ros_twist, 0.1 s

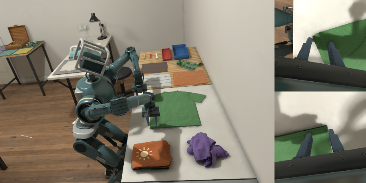R 400 -138 35, 1 1 -100, -100 -1 -1, 40. L 304 180 30, 0 -1 -100, 100 1 0, 40. Base. Camera 519 -1228 950, -14 85 -51, 99 8 -14

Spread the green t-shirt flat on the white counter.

right_twist: {linear: {x: 0.008, y: -0.001, z: -0.032}, angular: {x: 0.00, y: 0.00, z: 0.00}}
right_gripper: {position: 0.040}
left_twist: {linear: {x: 0.010, y: 0.004, z: -0.033}, angular: {x: 0.00, y: 0.00, z: 0.00}}
left_gripper: {position: 0.040}
cmd_vel: {linear: {x: 0.000, y: 0.000}, angular: {z: 0.00}}
